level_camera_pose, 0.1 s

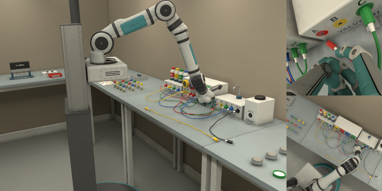R 391 531 1623, 42 75 51, -63 64 -43, 19, tips 0 30 94, 16 -5 147, -3 -8 132, 7 -12 111, -15 -5 146. Base. Camera 578, -1 27 96, 100 3 0
R598633656542575551437564457019t500500500i500500500m500500500r500500500l500500500 B500500500

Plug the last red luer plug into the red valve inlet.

R598633655537575555447566446023t500498506m499499499r505494483
